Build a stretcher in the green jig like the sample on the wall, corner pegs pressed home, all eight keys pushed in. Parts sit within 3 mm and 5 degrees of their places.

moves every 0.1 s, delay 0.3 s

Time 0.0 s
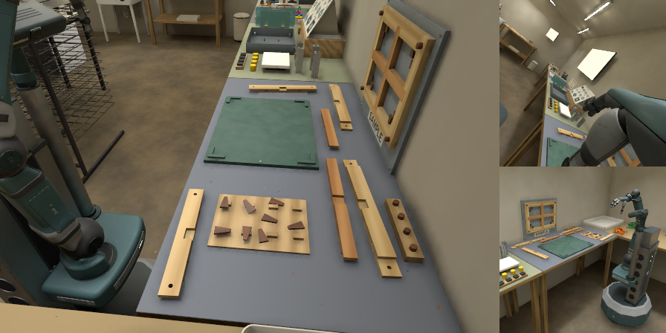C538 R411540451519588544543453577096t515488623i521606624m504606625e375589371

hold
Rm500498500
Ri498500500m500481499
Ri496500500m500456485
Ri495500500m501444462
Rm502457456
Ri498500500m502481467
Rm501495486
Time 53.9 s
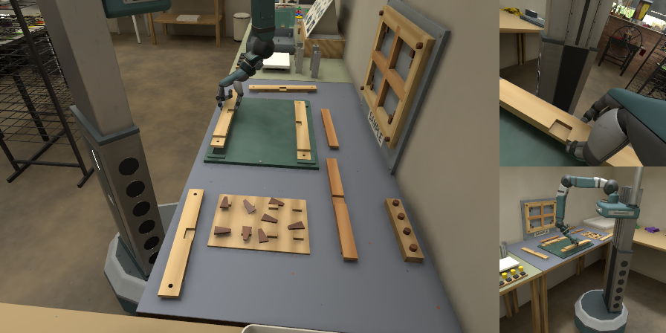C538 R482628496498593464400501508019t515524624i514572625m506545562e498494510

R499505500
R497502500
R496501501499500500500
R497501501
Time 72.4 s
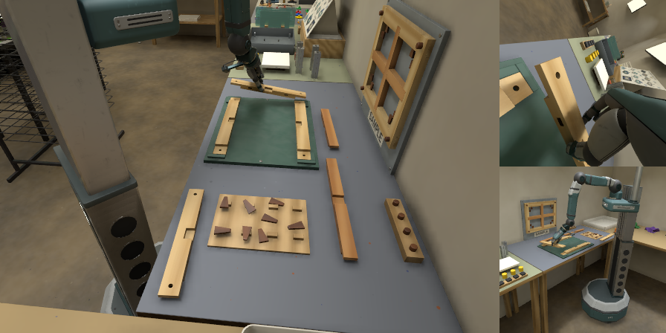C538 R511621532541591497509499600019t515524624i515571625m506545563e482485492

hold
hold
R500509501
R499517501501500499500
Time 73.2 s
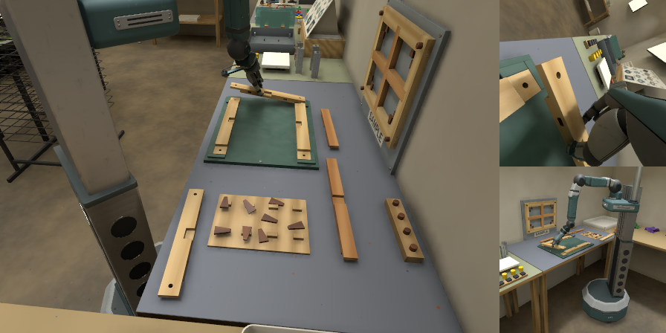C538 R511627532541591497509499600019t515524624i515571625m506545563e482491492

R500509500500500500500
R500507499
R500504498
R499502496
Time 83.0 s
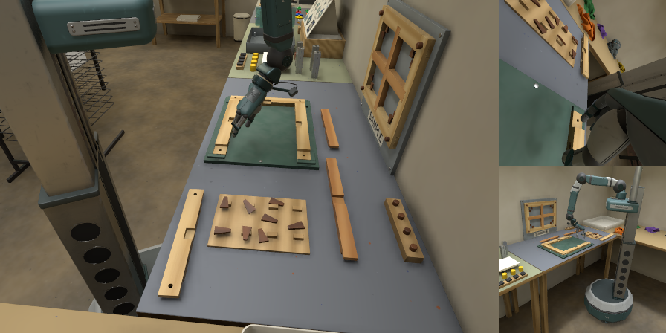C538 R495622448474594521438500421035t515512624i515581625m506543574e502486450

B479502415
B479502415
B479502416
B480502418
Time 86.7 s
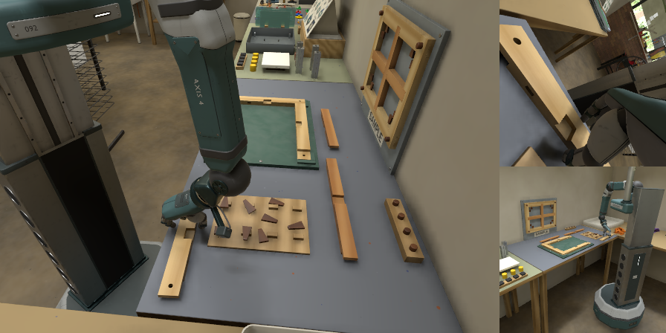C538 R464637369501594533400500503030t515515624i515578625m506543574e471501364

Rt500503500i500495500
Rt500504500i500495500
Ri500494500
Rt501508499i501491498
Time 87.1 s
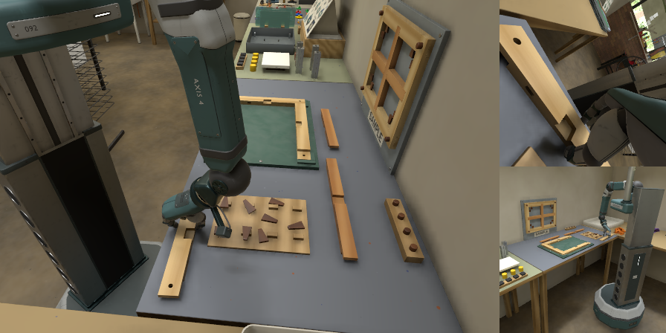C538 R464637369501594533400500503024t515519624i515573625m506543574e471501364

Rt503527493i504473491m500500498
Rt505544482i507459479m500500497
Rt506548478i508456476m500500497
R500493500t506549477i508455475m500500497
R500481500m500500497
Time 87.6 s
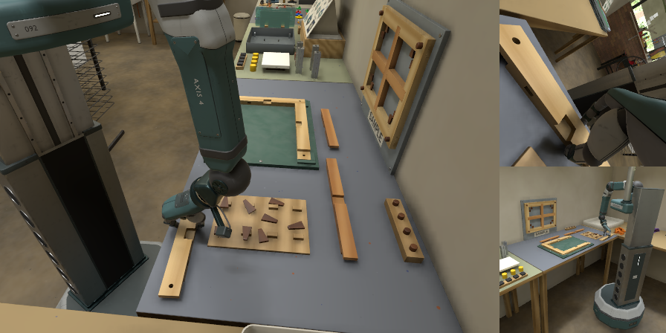C538 R464637369501594533400500503020t515521624i516569625m507544572e471501364

R500470500i508454475m500500497
R499463500t505546478m500500497
R500460499501498497500
R501459496502495492500m500500497
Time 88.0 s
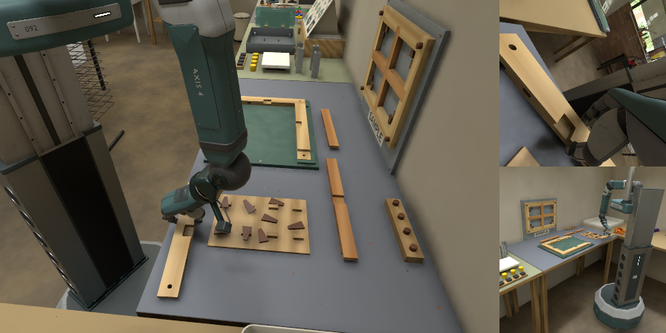C538 R464630369501594533400500503019t515523624i515571625m507544568e471494364

R502467493504491485500
R502482490504486479500
R503492488503482477500i508452474m500501498
R504495488501480477500
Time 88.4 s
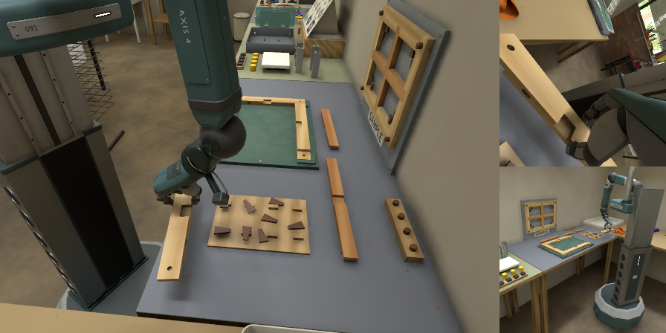C538 R465614367510593536401512496019t515523624i515571625m507544565e468475363

R504496488499479477500
R504496489497478478500
R505495489494478479500
R506495489492477480500
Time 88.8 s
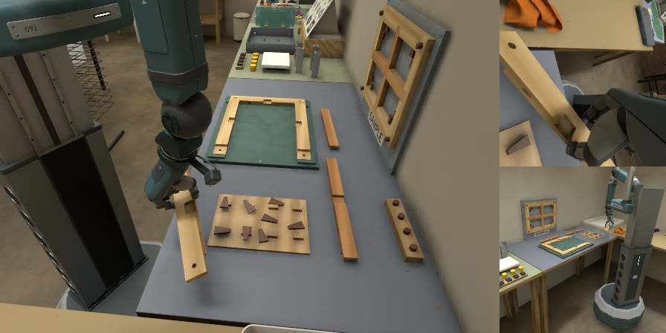C538 R467611362530585543416545470019t515523624i516571625m507545563e461465359

R506495489491476482500
R506495490489476484500
R506495490487476485500
R506494490485476486500
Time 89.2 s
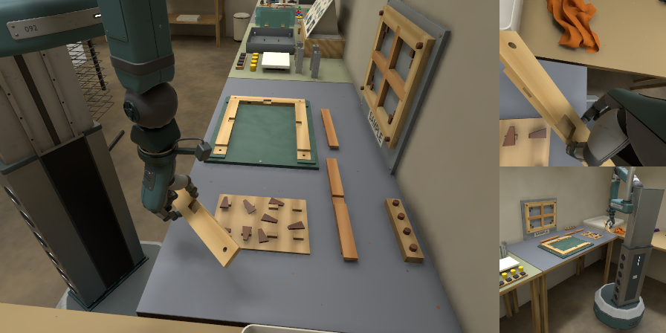C538 R469609357538580546447560440019t515523624i516571625m507545563e457461356

R505494490484477487500
R506494490482477488500
R506494491481477490500
R506494492480478491500
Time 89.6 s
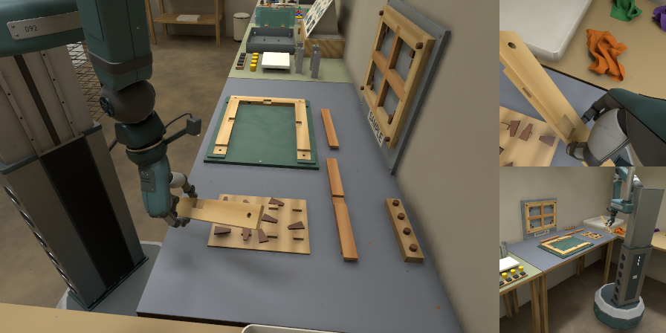C538 R471606353538582543485551416019t514523624i516571625m507545563e456461353

R506495492479479492500
R506495493478480493500
R505495494481483495500
R504496496485488496500
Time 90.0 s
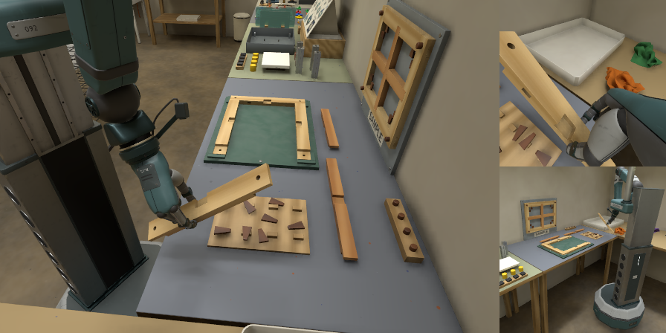C538 R474604348536588530520524405019t514524624i516571625m507545563e456465351

R502498498490493497500
hold
hold
R500500500500500500500
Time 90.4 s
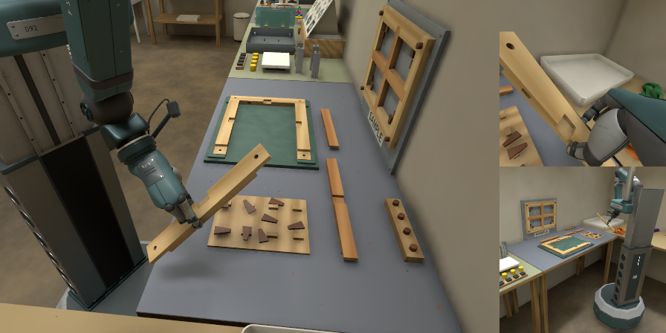C538 R475603346537592516539501408019t514523624i516571625m507545563e457470350

hold
Rt508545478
B499500502
B498500508
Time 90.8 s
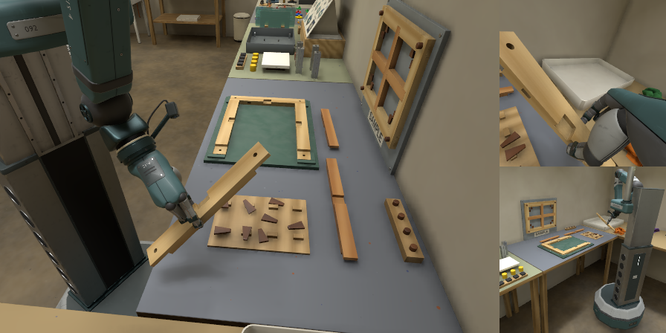C538 R475603346537592515539500408019t514523624i516571625m507545563e457470350

R500499501 B496500516
R500499501 B494500526
B491500534
R500500501 B489500542
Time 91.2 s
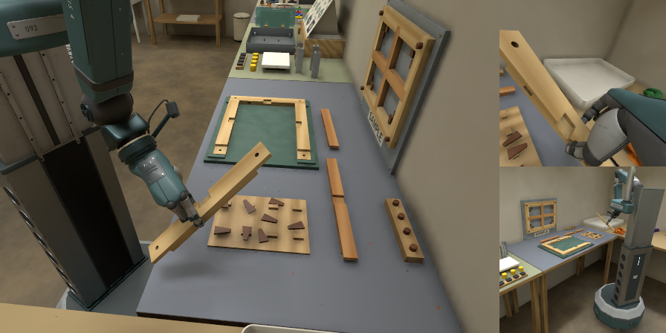C538 R476603348536592516541500409019t516524624i516571625m507545563e458470352

B487499549
R500499501 B486499557
B484499563
B482499568
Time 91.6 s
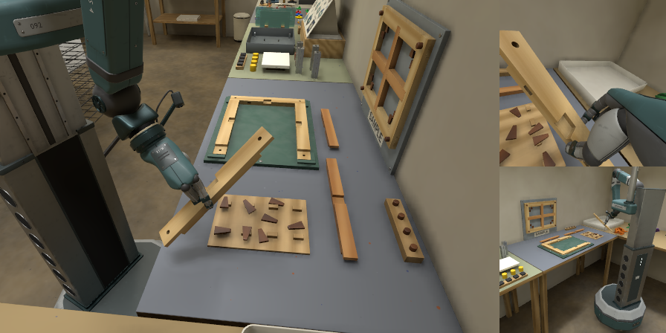C538 R479603362534592521552500414019t516524624i516571625m507545563e460470364

B481499573
B480498577
R500500501 B479498581
B478498583
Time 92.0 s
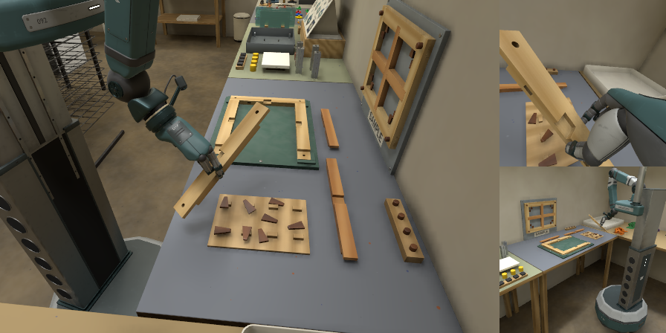C538 R480603386529592527568500426019t516524624i516571625m507545563e461470384

B478498583
R500499500500500500500 B478498584
B478498584
R500500500 B479498583
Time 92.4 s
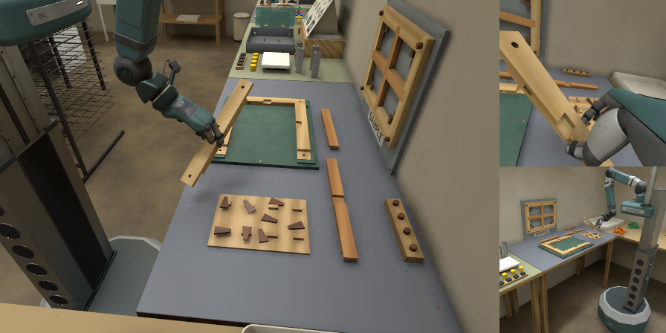C538 R474603414522592533583500445019t516524624i516571625m507545563e457470408

B479498580
Rt505545479 B480498577
B481498573
B482498569
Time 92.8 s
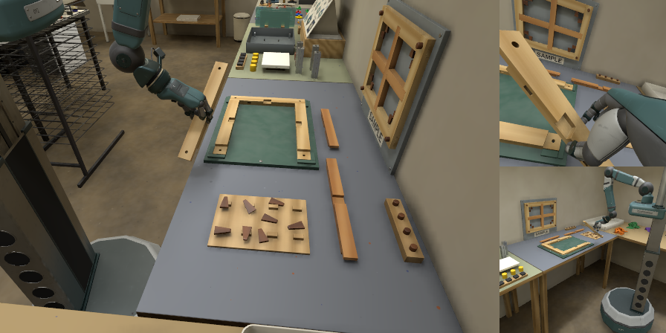C538 R462603441513592538594500467019t516524624i516571625m507545563e447470431

B483498562
B485499556
B487499550
B489499543
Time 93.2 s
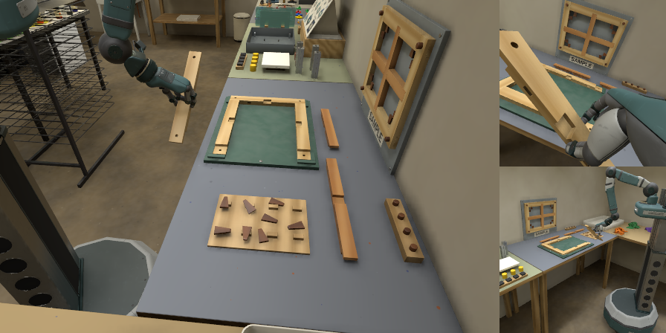C538 R447603461505592539599500487019t516524624i516571625m507545563e434470448

R501500500 B491499536
B493499528
B495499520
R500500499 B497499511
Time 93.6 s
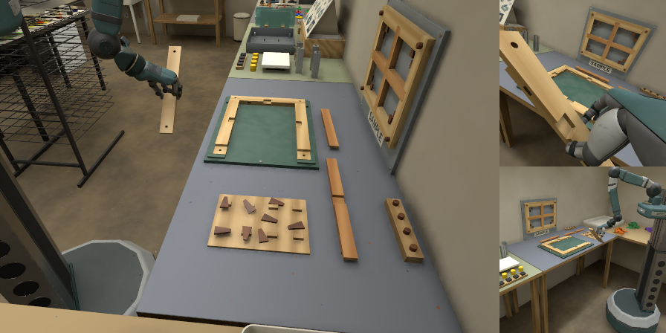C538 R435603471500592540600500501019t516524624i516571625m507545563e425470456

B501499505
B508499508
B519500517
B529500528
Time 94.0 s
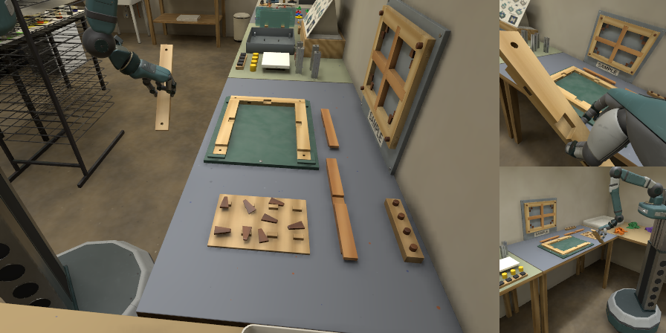C538 R432603474499592540600500504019t516524624i516571625m507545563e422470459

B539501538
R501500502 B547502545
B555502552
B560503556
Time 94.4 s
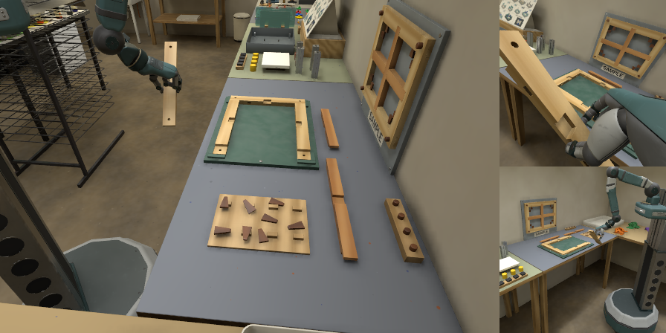C538 R437603486496592540599500510019t516524624i516571625m507545563e428470470

B565504561
B568504563
B570505562
B570505562
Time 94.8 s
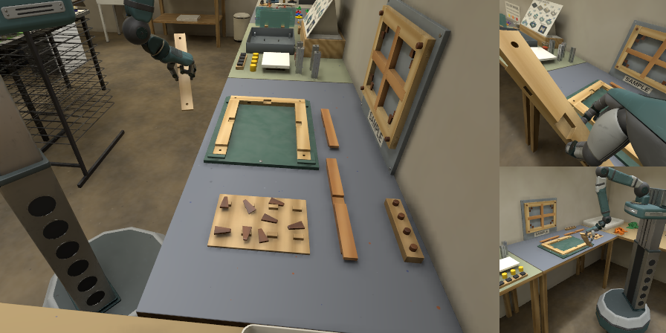C538 R444603516490592539597500526019t516524624i516571625m507545563e437470499

B568505559
B563504554
B558504549
B552503543
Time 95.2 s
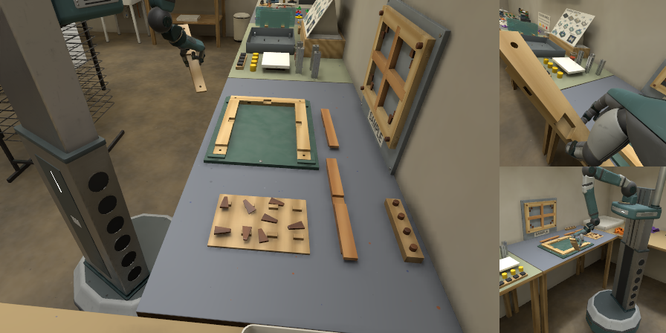C538 R445603552483592536590500543019t516524624i516571625m507545563e441470534

B544503536
B536502528
B526502520
B515501511
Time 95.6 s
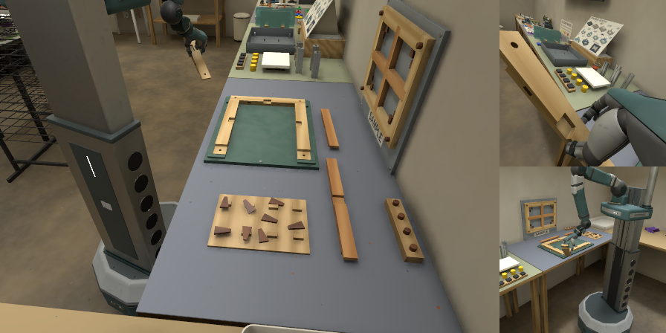C538 R442603580478592533584500555019t516524624i516571625m507545563e441470561

R500499498 B506501502
B504501492
B508501482
B515501470
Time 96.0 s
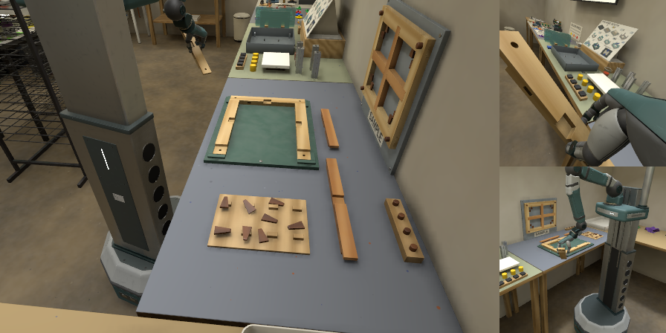C538 R441603589477592532581500558019t516524624i516571625m507545563e440470570

R502501502t504545479 B522500456
B527500444
B530499434
B533498425
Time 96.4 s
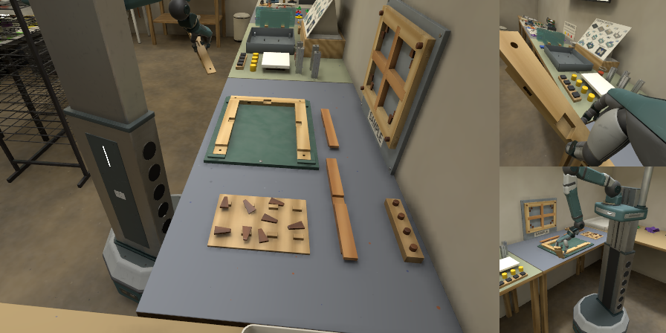C538 R451603590480592534586500552019t516524624i516571625m507545563e450470572

B537498418
R501500500 B539497417
B540497414
B539497414
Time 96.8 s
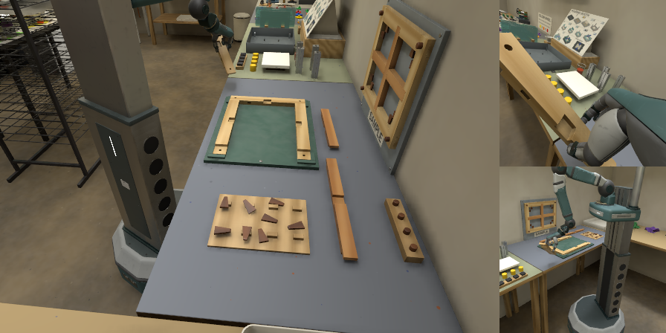C538 R477603590487592537594500534019t513524623i516571625m507545563e472470572

B538497418
B537497421
B535497427
B530497436
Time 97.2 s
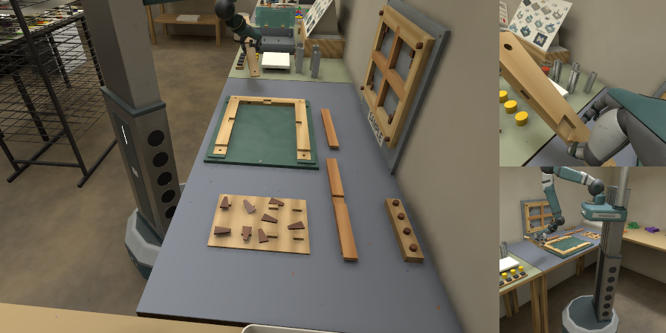C538 R508603583496592539599500511019t513524623i516571625m507545563e498470567

Rt508545479 B525498447
B520498459
B515499470
B509499482
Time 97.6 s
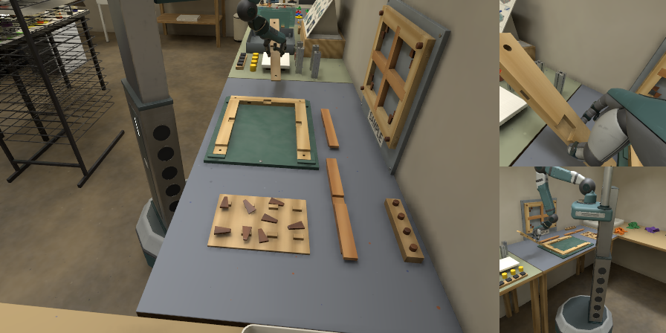C538 R531603572503592539600500492019t513524623i516571625m507545563e518470558

R499500501
hold
hold
hold
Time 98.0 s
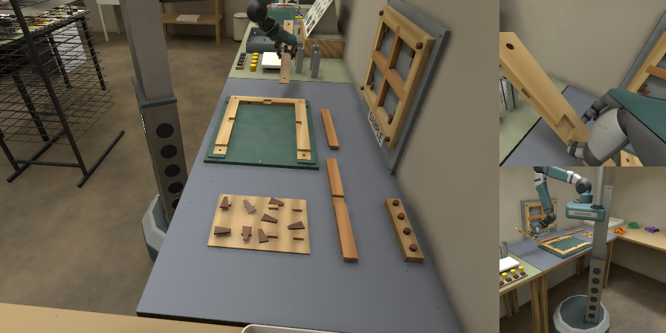C538 R538603568506592539599500485019t514524624i516571625m507545563e524470555

hold
R500499500
R499493500e500493500
R500485500e500485500
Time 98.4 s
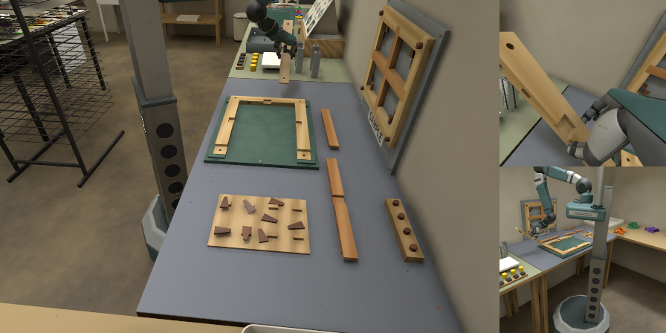C538 R537603568506592539599500486019t514524624i516571625m507545563e524470555

R500480500e500480500
R500480500e500480500
R500485500e500485500
R500493500e501493500
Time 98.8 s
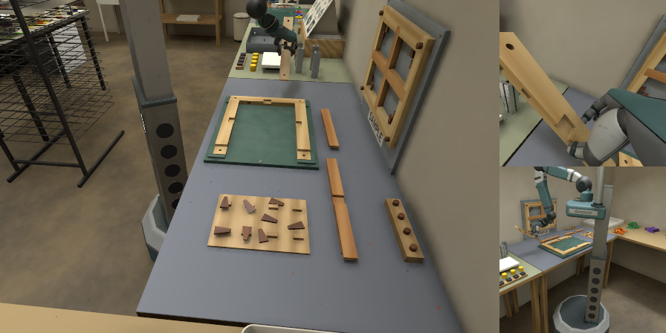C538 R537597568506592539599500486019t514524624i516571625m507545563e524465555

hold
hold
hold
Rt508545478i508452474
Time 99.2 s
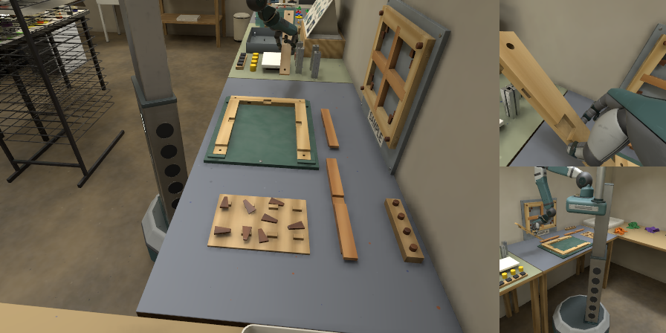C538 R537594568506592539599500486019t514524624i516571625m507545563e524461555

R500500496500501500500
R498502481500505500500
R497505463500510500500
R503507448501516500500
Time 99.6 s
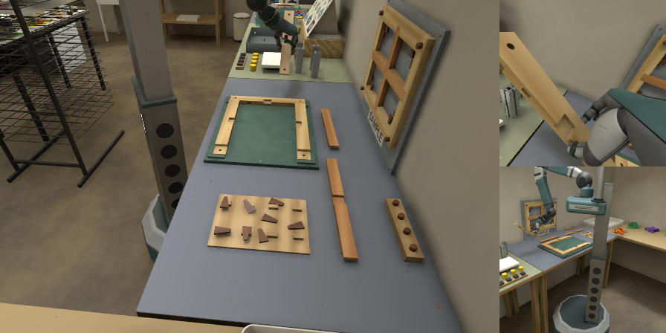C538 R537594568506592539599500485019t516524624i515571625m507545563e525461555

R511508440501519500500
R517508437500520500500
R519508437500519500500
R517507435499519500500
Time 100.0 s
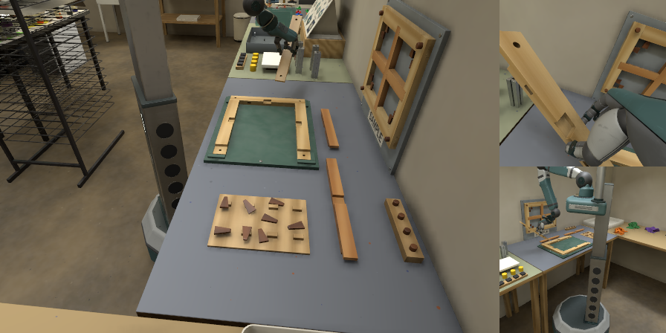C538 R538597548514591538594500465019t517524624i515571625m507545563e530466539

R514506433499519500500
R509505432500519499500
R504505432500519499500
R498506431500519500500
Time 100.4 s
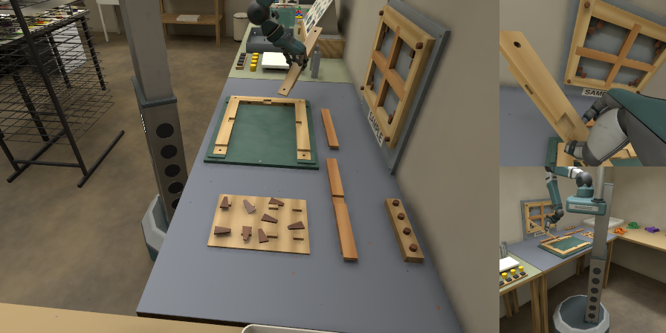C538 R545600522524592533580501440019t517524624i515571625m507545563e530468516

R493506431500519500500
R487505433499518500500
R482505434499518500500
R479505435499518500500t504545478
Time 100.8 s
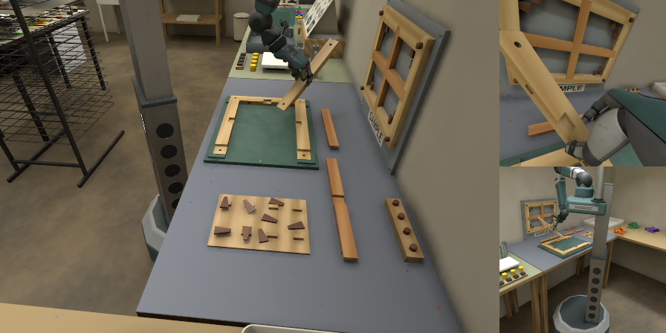C538 R545602497531591526563501423019t517524624i515571625m507545563e526469499

R474505437500518500500
R468505440500518500500
R461506444499518500500
R452506453499517500500
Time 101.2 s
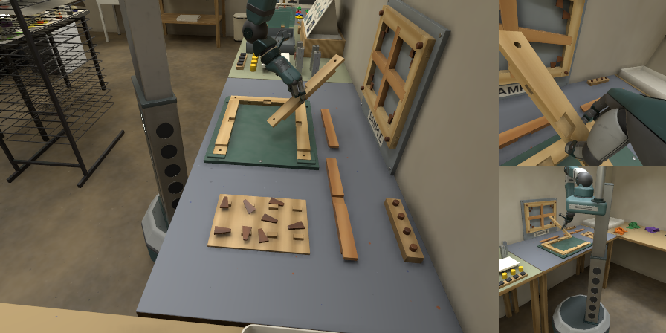C538 R536605468538591516538500408019t516524624i515571625m507545563e513471475

R444506463500518500500
R438507472500518500500
R440507480499517500500
R450506487499514500500
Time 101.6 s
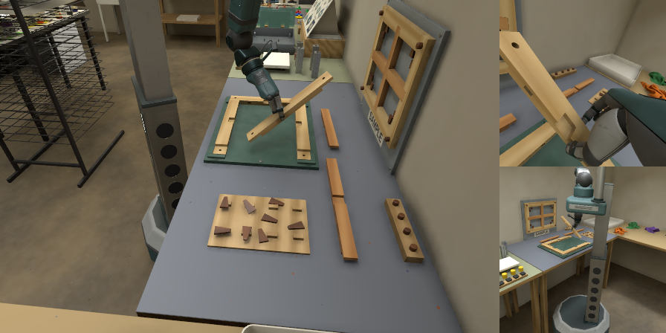C538 R519607450540591507517500401019t516524624i515571625m507545563e502473463

R464505493500510500500
R481502497
R492501499
R498500499500500501500
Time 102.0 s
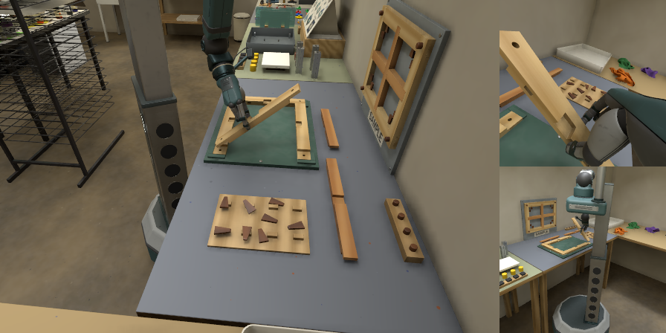C538 R497610443541591498494500400019t516524624i515571625m507545563e486478452

hold
hold
R503506499499499499500
R507512499
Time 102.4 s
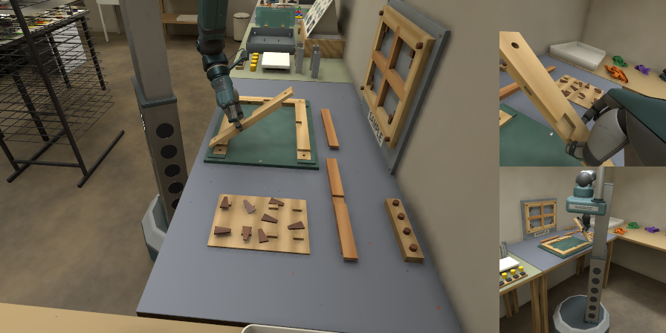C538 R494610442541591497491500400019t516524624i515571625m507545563e482479450

R508517499499499499500
R508518499499499498500
R510520499499500497500
R511521500500500497500
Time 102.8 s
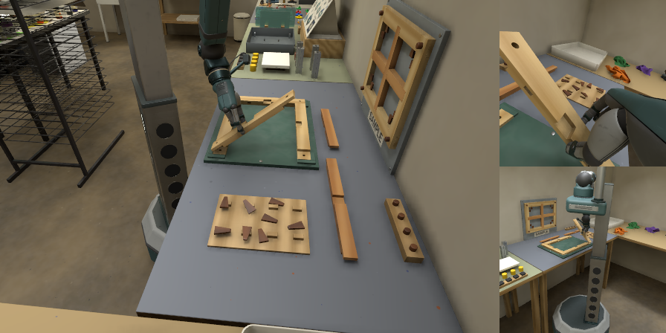C538 R496615442542591496493499400019t516524624i515571625m507545563e483484450

R510521500500500497500
R507520500
R505519500500500498500
R503516500
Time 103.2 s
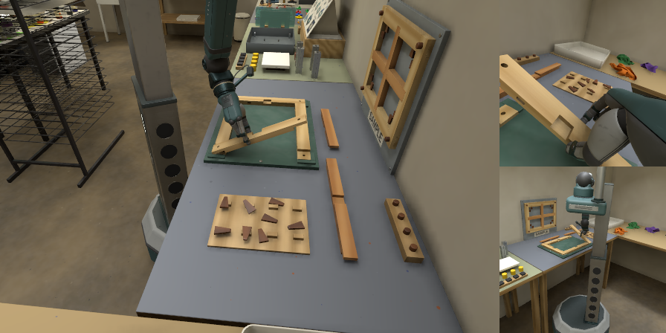C538 R501624441545589496493499400019t516524624i515571625m507545563e486493452

R502513500
R501511500
R500508500
R500505500
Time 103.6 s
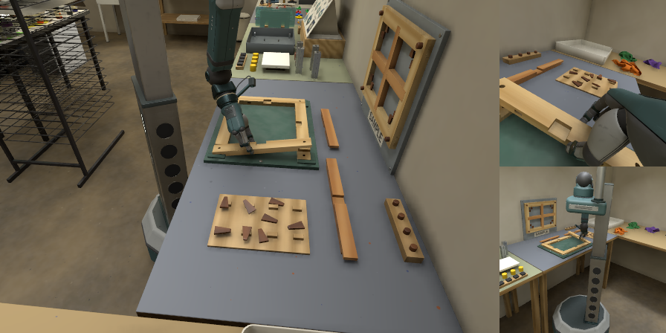C538 R502631441547588496493499400019t516524624i515571625m507545563e487501453

R500503502
R500502504500500499500
R500501505t504545479
R500501504500500499500
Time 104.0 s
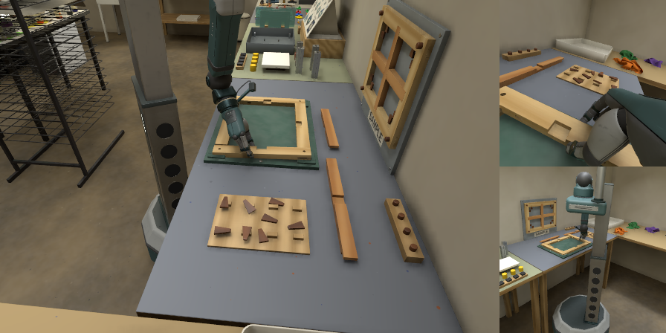C538 R502634441547588496493499400019t515524624i515571625m507545563e487503454

R501501502
R501501501
hold
hold
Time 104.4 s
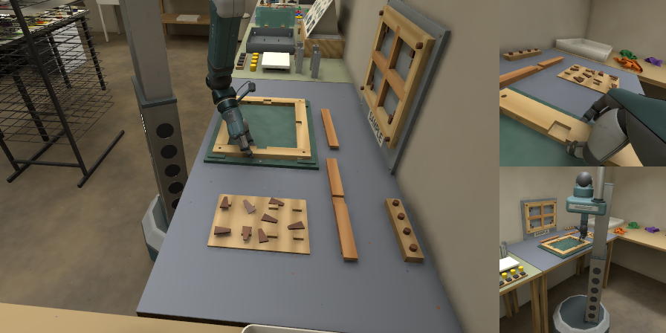C538 R502634443548588495492499400019t515524624i515571625m507545563e487505454

Rt501524492i504472491
Rt499500500i500499500
Rt500498500i500502500
Rt500497500i500505500
Rt500489500i500510500m500499503
Rt500487500i500513500m500500506
R500500499t500492500i500507500m500499507
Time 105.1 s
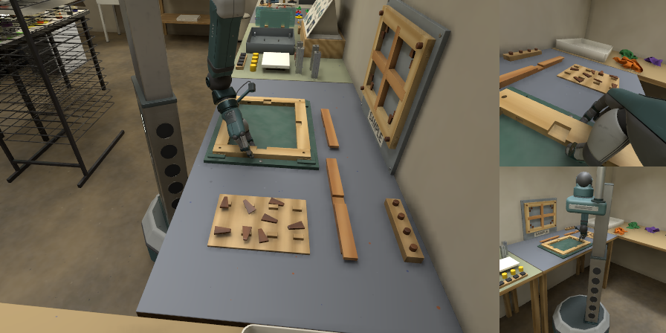C538 R502634443548588495492499400023t515521624i515574625m507545563e487505454

Rt500498500i501500500m500500506
R500500500t500502500m500500505
Ri500497500
hold
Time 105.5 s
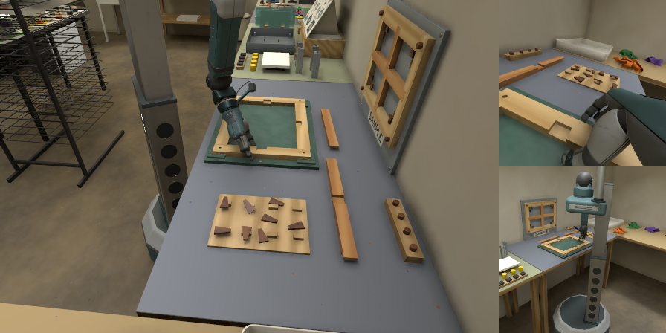C538 R502634442548588495493499400039t515510624i515585625m507544570e487505454

Rm500500501
hold
R500492500t500504500i500495500
R500479500t500505500
R501463500500499501500t500501500i500499500
